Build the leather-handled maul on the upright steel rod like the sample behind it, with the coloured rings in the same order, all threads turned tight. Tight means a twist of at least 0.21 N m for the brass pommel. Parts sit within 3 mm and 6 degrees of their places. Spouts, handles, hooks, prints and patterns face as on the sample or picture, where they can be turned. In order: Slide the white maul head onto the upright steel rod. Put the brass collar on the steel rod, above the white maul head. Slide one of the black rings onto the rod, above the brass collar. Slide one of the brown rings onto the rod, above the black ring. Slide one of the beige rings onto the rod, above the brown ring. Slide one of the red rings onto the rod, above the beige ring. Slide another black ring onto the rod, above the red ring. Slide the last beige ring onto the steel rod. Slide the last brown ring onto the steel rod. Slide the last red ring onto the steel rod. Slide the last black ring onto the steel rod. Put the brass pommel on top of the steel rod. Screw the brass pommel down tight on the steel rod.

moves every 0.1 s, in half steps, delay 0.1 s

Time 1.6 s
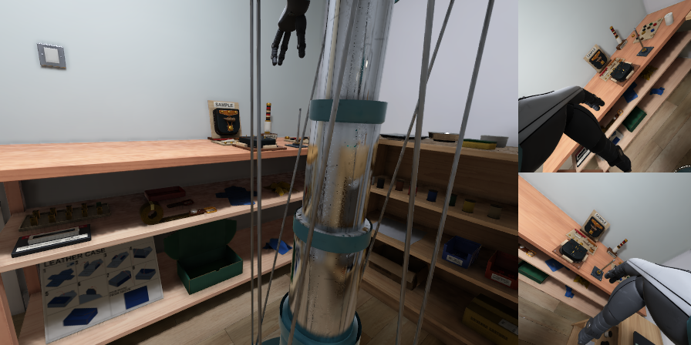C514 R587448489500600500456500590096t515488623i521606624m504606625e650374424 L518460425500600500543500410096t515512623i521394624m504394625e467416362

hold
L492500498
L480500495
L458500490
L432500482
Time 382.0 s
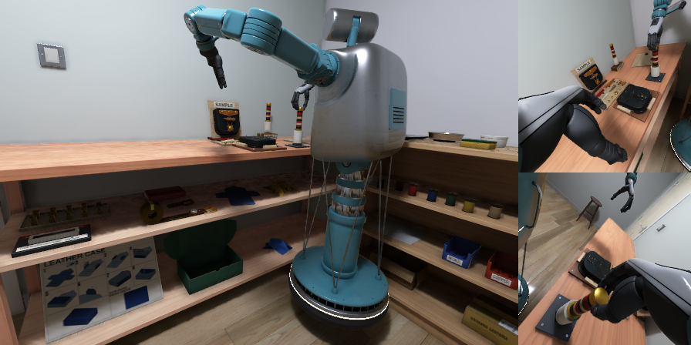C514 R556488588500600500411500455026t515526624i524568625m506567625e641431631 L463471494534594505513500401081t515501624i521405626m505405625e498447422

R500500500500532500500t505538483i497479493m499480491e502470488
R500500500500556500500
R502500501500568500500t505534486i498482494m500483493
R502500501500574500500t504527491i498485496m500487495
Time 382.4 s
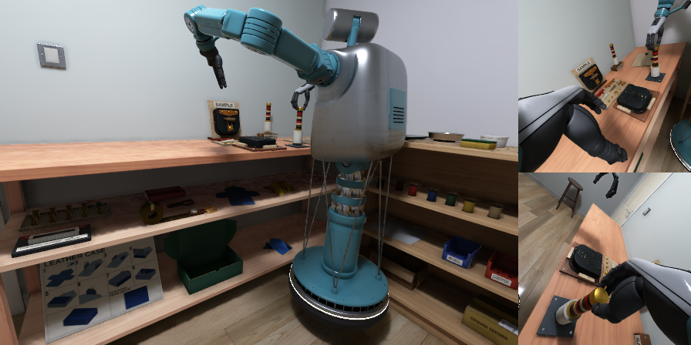C514 R556488589500600501402500482025t515527624i524568625m505566625e642426629 L463471493534594505513500401081t515501624i521405626m505405625e498447422

R500500500500574500500
R500500500500564500500t504528490m499486495
R500500500500536500500t505532487i497483494m499484493
Rt507536484i497481493m499482492
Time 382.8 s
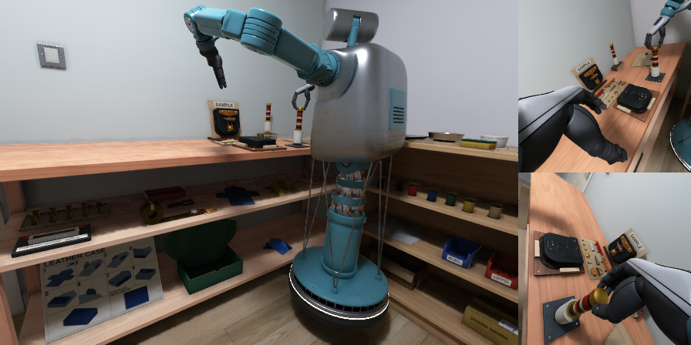C514 R556488588500600501404500529025t513527624i524567625m506566625e635419626 L463471493534594505513500401081t515501624i521405626m505405625e498447422

R501500503500502500500t508538483i497480493m500481491
hold
R500500500500502500500t505526491i498487496m500487495
R500500500500506500500t501506498i499497499m499497499
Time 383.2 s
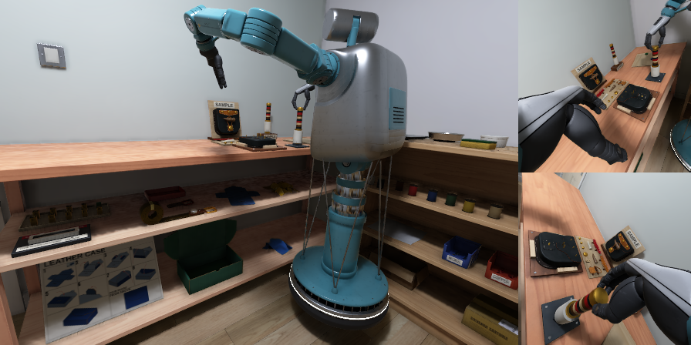C514 R556488589500600501405500531025t513527624i525567625m507566625e634418625 L463471493534594505513500401081t515501624i521405626m505405625e498447422

R500500500500506500500t499499500i499501500m499501500
R500500500500500500500t500499500i499502500m499501500
R500500500500494500500t500499500i500502500m499502500
R500500500500490500500t500499500i500502500m499502500
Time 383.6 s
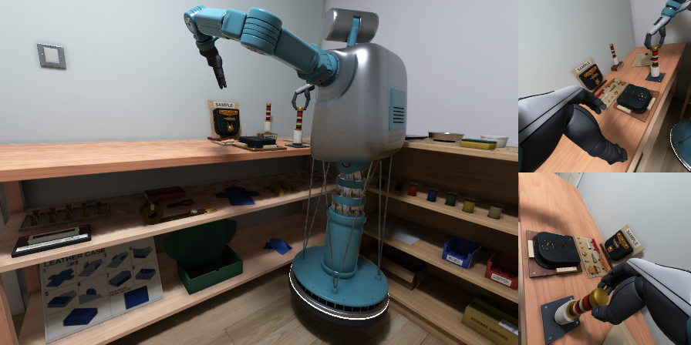C514 R556488589500600501405500532030t512524624i524569625m505568625e634418625 L463471493534594505513500401081t515501624i521405626m505405625e498447422

R500500500498484499500t501493500i500506500m500506500
R501500498498474499500t502494500i500507500m501506500
R501500498500462500500i500504500e526514508
R500500500500448500500
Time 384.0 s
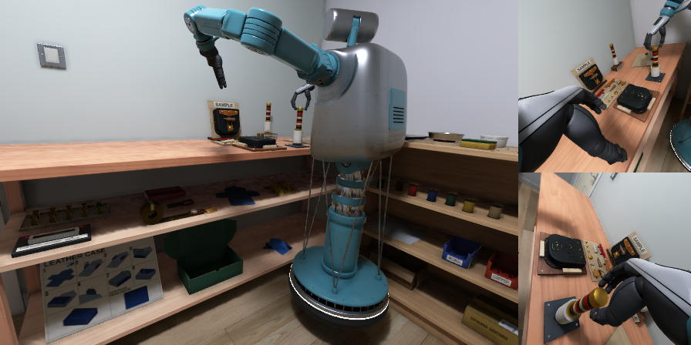C514 R556488588500600500401500516042t514519624i524576625m506574625e637420626 L463471493534594505513500401081t515501624i521405626m505405625e498447422

R498498499500440500500t501500500
R498500499500444500500
R500500500500458500500
R500500500499478502500
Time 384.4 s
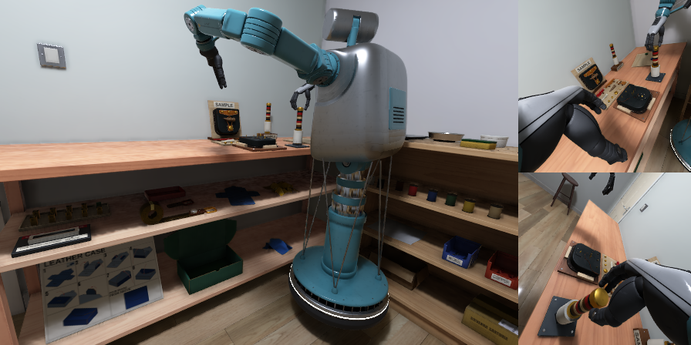C514 R556488588500600501403500477043t515518624i524576625m506575625e641425629 L463471494534594505513500401081t515501624i521405626m505405625e498447422

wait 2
Ri499499500m500499500
Rt500504500i499495500m500495500
hold
Rt500504500i500495500m500495500
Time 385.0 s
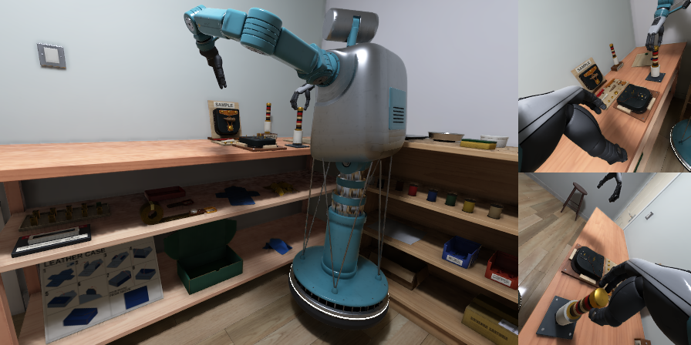C514 R556488588500600500404500471040t515519624i524574625m506573625e642427629 L463471493534594505513500401081t515501624i521405626m505405625e498447422

Rt500503500i500495500m500495500
Rt500503500m500495500
Rt500503500i500495500m501498500
Rt500502500i500499500
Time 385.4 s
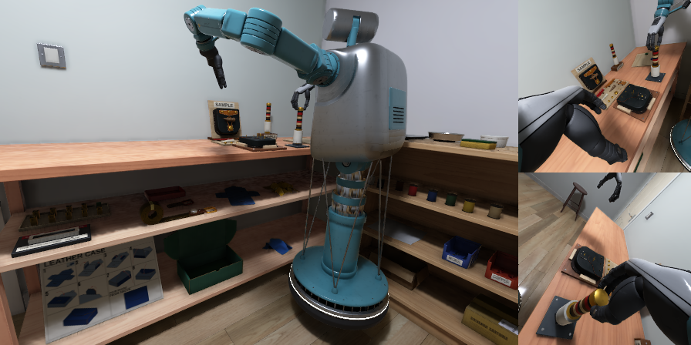C514 R556488588500600500404500471030t515523624i524568626m506567626e642427629 L463471493534594505513500401081t515501624i521405626m505405625e498447422

Rt502518496i499492498m500491497
Rt503532489i498485495m499484493
Rt504538484i498481493m499481491
R503498499501512498500m499481491e499484493
R503498499501532498500t504537484i497480493m499479491
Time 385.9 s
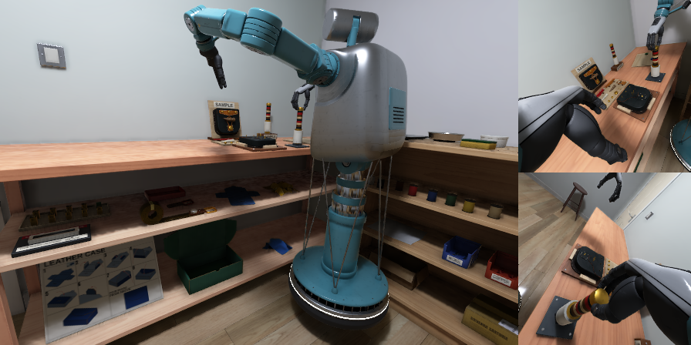C514 R556488588500600500404500471025t515526624i524566625m507567625e642427630 L463471494534594505513500401081t515501624i521405626m505405625e498447422

R500498500500544500500
R500498500500550500500m498478490
R501498503500542500500t509538483
R500498500500528500500
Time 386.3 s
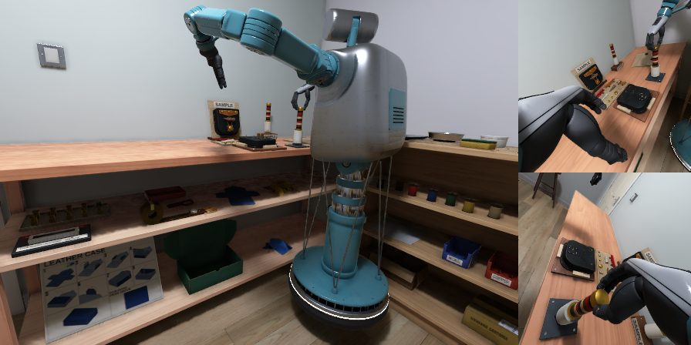C514 R556488588500600500400500499025t511526624i525565625m508567625e640422627 L463471493534594505513500401081t515501624i521405626m505405625e498447422

R500498500500520500500
R502498501501516498500
R502498501501516498500t512538483m498477490
R500500500500496500500
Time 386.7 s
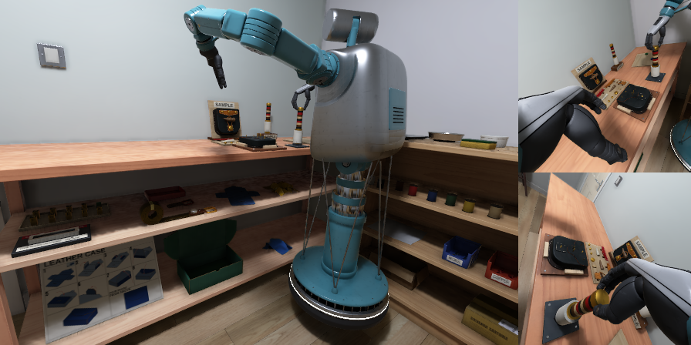C514 R556488588500600501401500515025t511527624i525564625m507567625e638420626 L463471494534594505513500401081t515501624i521405626m505405625e498447422

hold
hold
hold
hold
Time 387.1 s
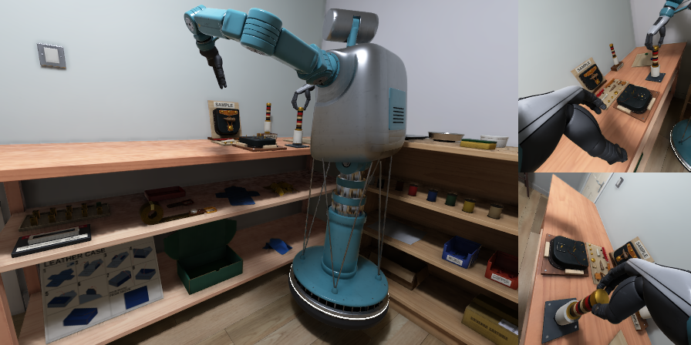C514 R556488588499600501401499513025t514526624i525565625m506567625e638420627 L463471494534594505513500401081t515501624i521405626m505405625e498447422

R500500500500506500500t506523493i498490497m499487495
R500500500500508500500t500502500i500499500m500499500
R500500500500502500500t500499500i500501500m500501500
R502500501500496500500t501499500i500501500m500501500
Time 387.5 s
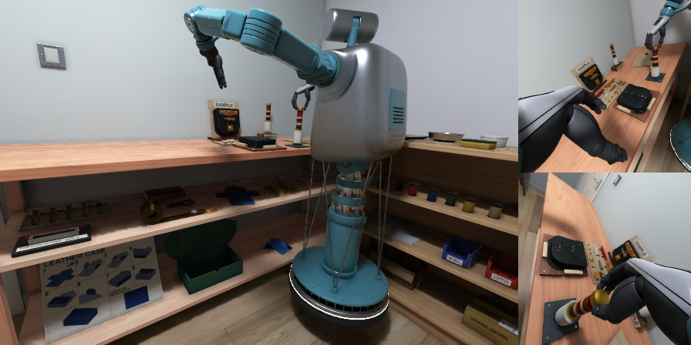C514 R556488588499600501401499516028t513525624i525566625m506568626e638420626 L463471493534594505513500401081t515501624i521405626m505405625e498447422

R502500501500490500500t501499500i500502500m500502500
R500500500500484500500t501498500i500502500m500502500
R500500500498468499500t501493500i499508500m500507500
R500500500498452499500i499510500
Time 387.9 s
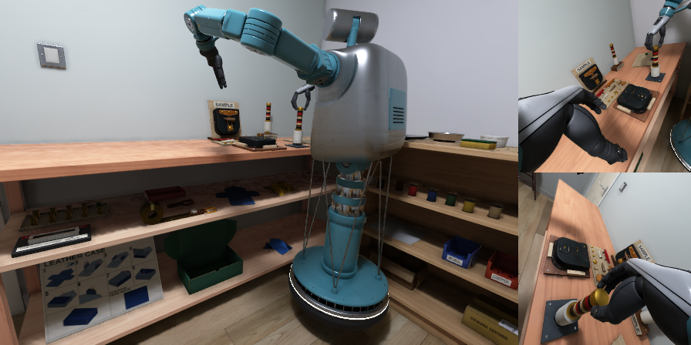C514 R556488588499600501400499505033t514523624i525569625m507571626e639421627 L463471493534594505513500401081t515501624i521405626m505405625e498447422

R500500500500438500500t501496500i499507500m500503500
R498500499502428501500t501499500i500501500m500500499e504550521
R498500499502418501500e488582530
R502500501500410500500t500501500e473588528
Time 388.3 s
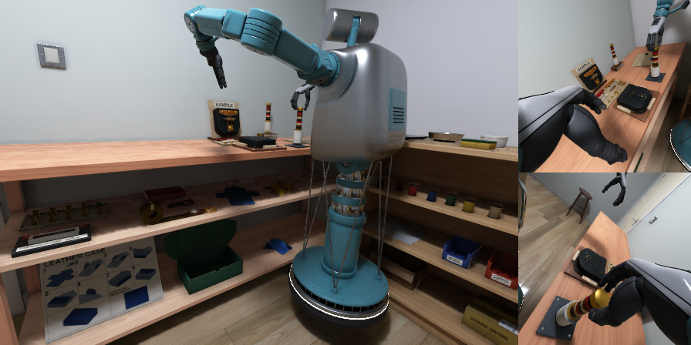C514 R556488588499600500409500459044t515517624i524577625m507575625e642429630 L463471493534594505513500401081t515501624i521405626m505405625e498447422

R502500501500404500500
R500500500500402500500
R499500497500410500500
R501500498500426500500
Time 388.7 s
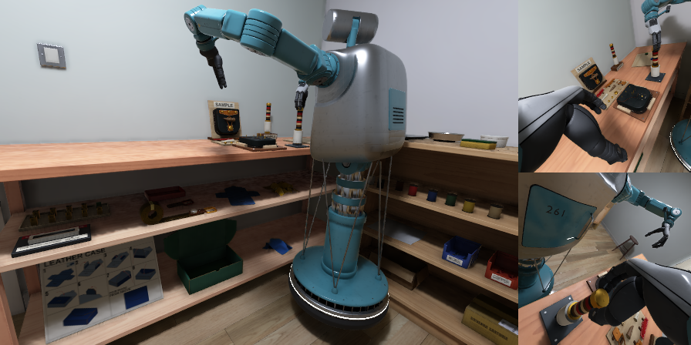C514 R556488588500600499457499410042t515518624i524576625m507575625e633443634 L463471493534594505513500401081t515501624i521405626m505405625e498448422

R500500500500450500500
R500500500500476500500
hold
R500500500502500501500
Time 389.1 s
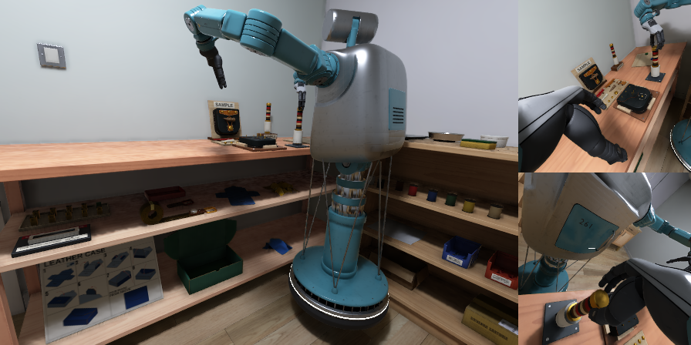C514 R556488588500600499487499401042t515518624i524576625m507575625e623447634 L463471493534594505513500401081t515501624i521405626m505405625e498448422

hold
hold
Rt500505500i500495500m500496500
hold
Rt500505500i500495500m500496500
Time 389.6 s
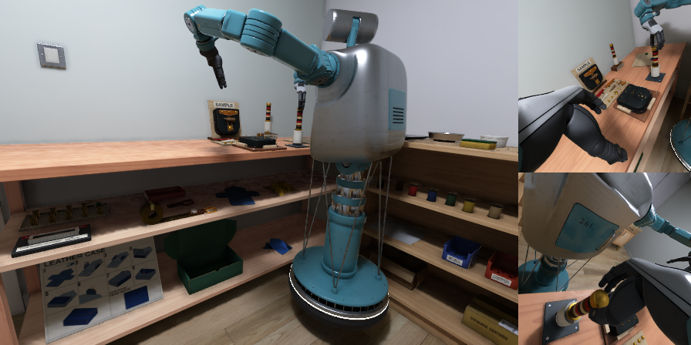C514 R556488588499600499487499401040t515519624i524575625m506574625e623447634 L463471493534594505513500401081t515501624i521405626m505405625e498448422

Rt500504500i500495500m500496500
Rt500504500i500495500m500496500
Rt500499500i500495500m500496500
Ri500495500m500501500
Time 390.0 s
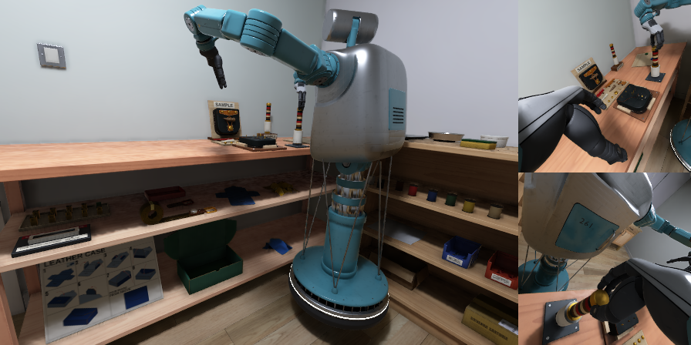C514 R556488588499600499487499401030t515524625i524568625m506569625e623447634 L463471494534594505513500401081t515501624i521405626m505405625e498448422

Rt501509498i499497499m500497499
Rt502526492i498491497m499490496
Rt503532490i498488496m499487495
R500500500500506500500t503528490i498487496m499487495e507490499
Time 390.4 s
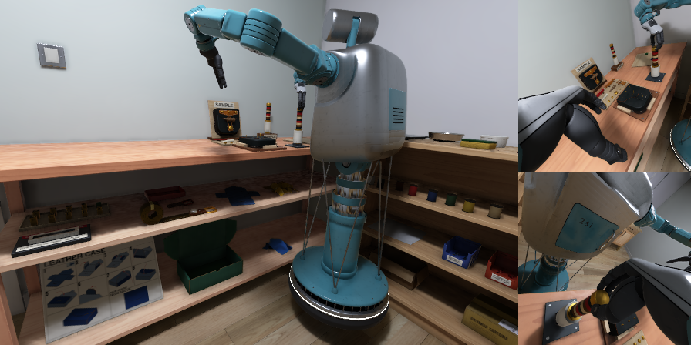C514 R556488588499600499487499401026t515526624i524565625m506568625e623447634 L463471494534594505513500401081t515501624i521405626m505405625e498448422

R500498500500516500500t504531489i498485495m500484494
R500500500500522500500t505534486i497484494m500482493
R500500500500524500500t506537483i497482493m499480491
R497498501500524500500
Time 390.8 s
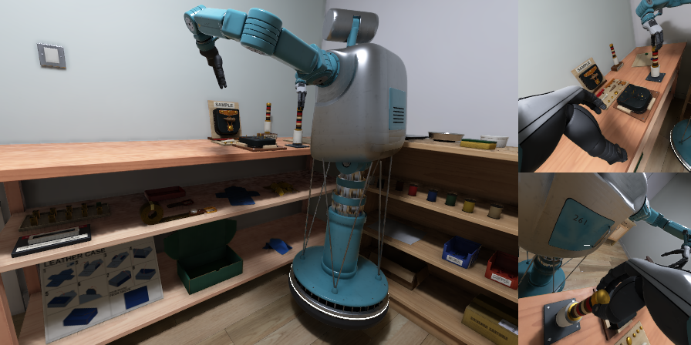C514 R556488588500600499475499403024t513527624i524564625m507569625e626445634 L463471493534594505513500401081t515501624i521405626m505405625e498447422

R497498501500524500500i497484494
R498498499500520500500t510537483
R500498500502514501500
R500498500502510501500
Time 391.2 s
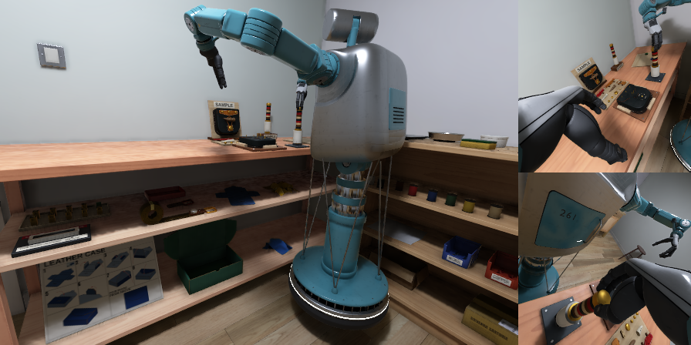C514 R556488588499600499461499408023t510528623i525563624m506570625e629445634 L463471494534594505513500401081t515501624i521405626m505405625e498447422

R499498502500510500500t513537484m499478491
R499498502500510500500
R497500501501510498500
R498500499501510498500
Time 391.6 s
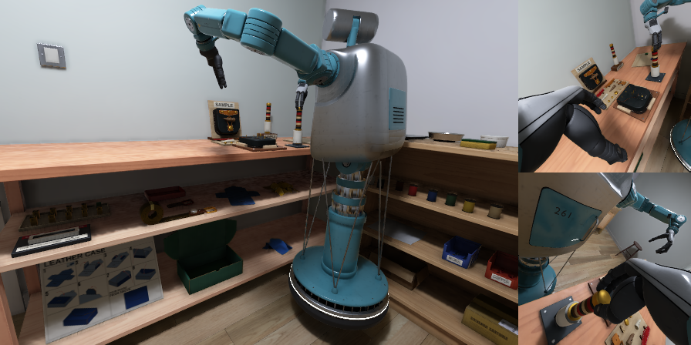C514 R556488588499600499456499410024t510528623i525563624m505570625e631445634 L463471494534594505513500401081t515501624i521405626m505405625e498447422

R500500500500498500500
Rt514537483
hold
hold
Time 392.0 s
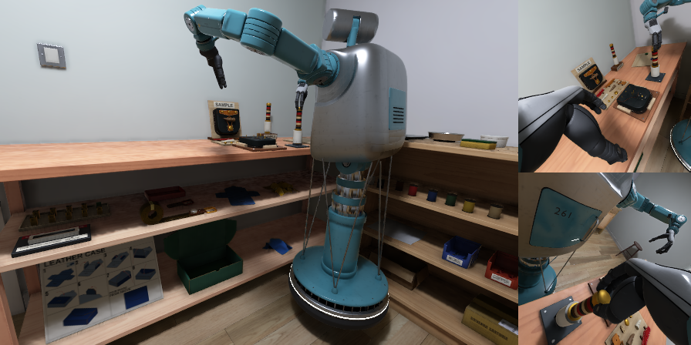C514 R556488588499600499457499410024t511528624i524563624m505569625e631445635 L463471494534594505513500401081t515501624i521405626m505405625e498447422

hold
R500500500500498500500t509525491i497489496m501485494
R500502500500494500500t502506499i499497499m500496499
Rt499499500i500501500m499501500
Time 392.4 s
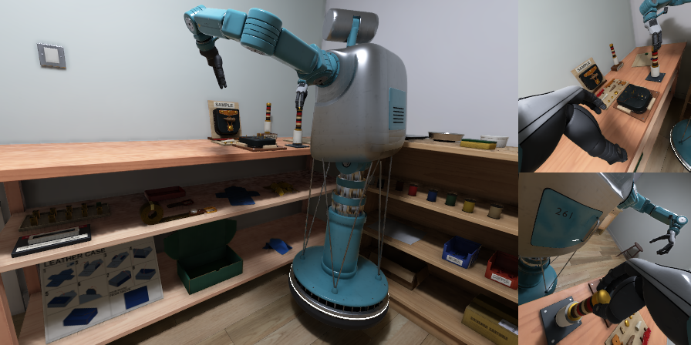C514 R556488588499600499459499409024t512527624i524564625m506569625e631445634 L463471493534594505513500401081t515501624i521405626m505405625e498447422

Rt499499500m499502500
Rt500499500i500502500m500502500
Rt500499500i500502500m500502500
Rt501493500i500508500m500506500
R500498500t503486500i500515500m501512500
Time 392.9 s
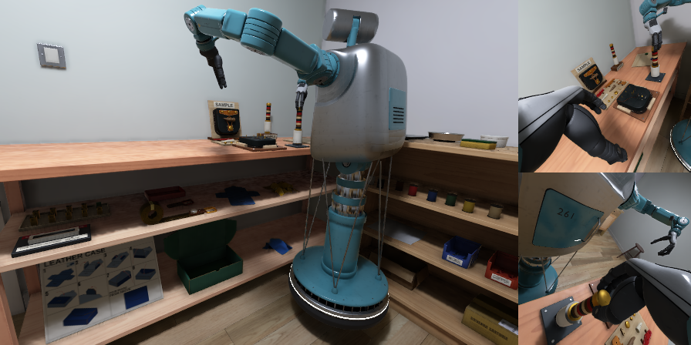C514 R556488588499600499460499409030t511524624i524566625m505572625e630445635 L463471494534594505513500401081t515501624i521405626m505405625e498447422

R500490500500504500500t503483500i500518500m501516500
R500478500500506500500t502484500i499517500m501517500
R502458501t501484500i499516500m501517500
R503440502i500511500m501510500
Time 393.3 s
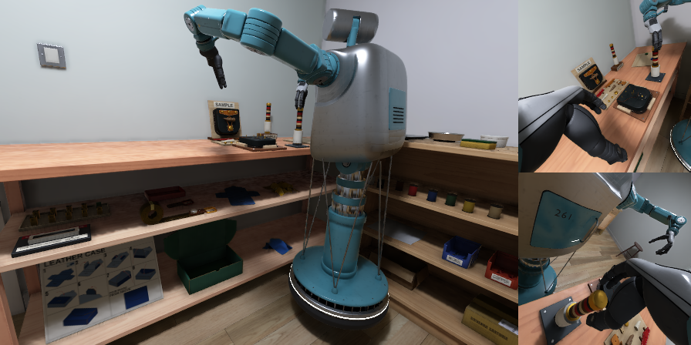C514 R556486588499600499457499410065t514507624i524585625m506589625e631444634 L463471494534594505513500401081t515501624i521405626m505405625e498447422

R511426509i500506500m500503500e510464494
R524422518t500499500m500499500
R543434533
R557454546m500499500
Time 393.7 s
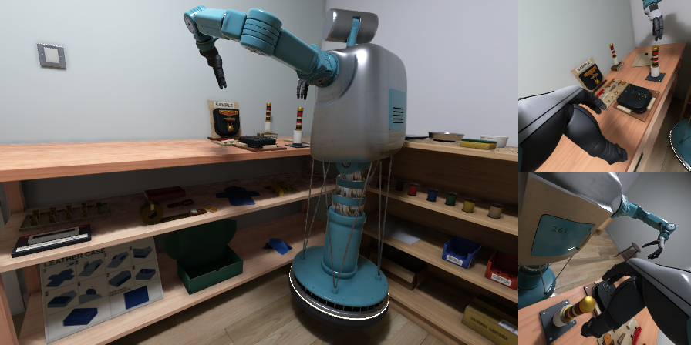C514 R559471590499600499457499410086t515496624i524597625m506598625e633438633 L463472493534594505513500401081t515501624i521405626m505405625e498447422

R559472547
R553484541e555502496
R538492531
R522496517
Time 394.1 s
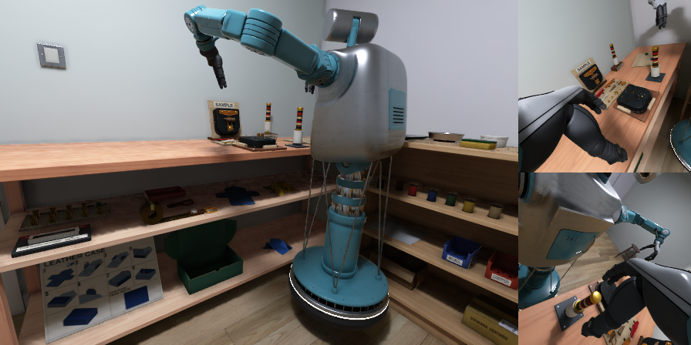C514 R571464599499600499457498410085t515497624i524597625m506597625e645438633 L463471494534594505513500401081t515501624i521405626m505405625e498447422

R509498508
hold
hold
hold
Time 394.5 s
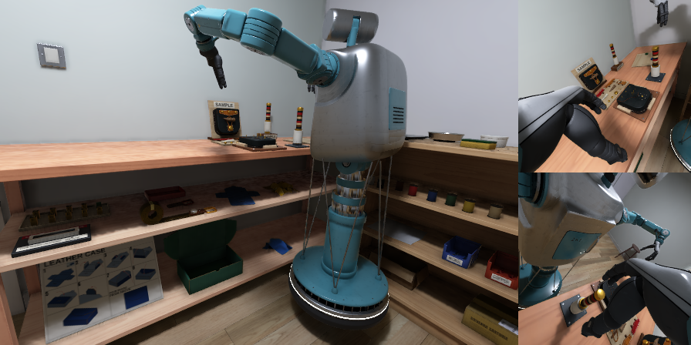C514 R574463602499600499457499410085t515497624i524597625m506597625e648438633 L463471494534594505513500401081t515501624i521405626m505405625e498447422

hold
hold
hold
hold
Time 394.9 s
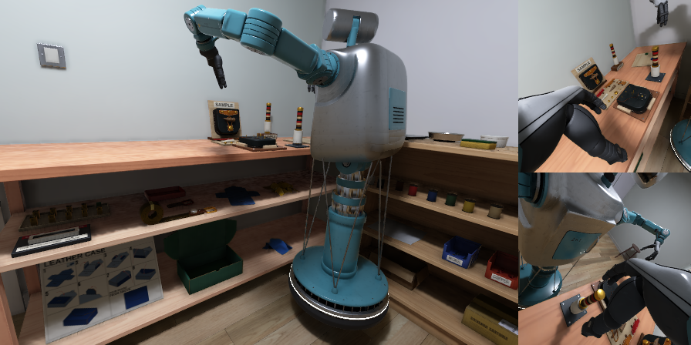C514 R574463602499600499457499410085t515497624i524597625m506597625e648438633 L463471494534594505513500401081t515501624i521405626m505405625e498447422

hold
hold
hold
hold
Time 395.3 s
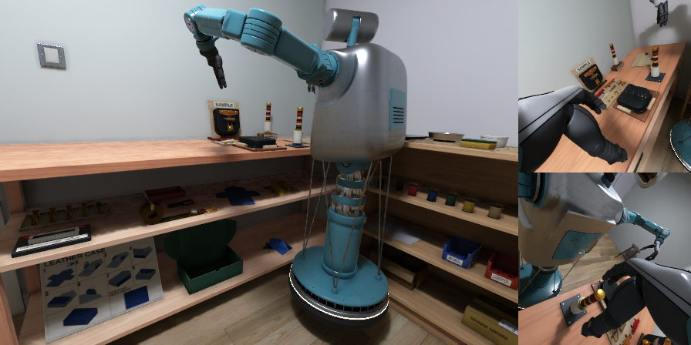C514 R574463602499600499457499410085t515497624i524597625m506597625e648438633 L463471493534594505513500401081t515501624i521405626m505405625e498447422

done
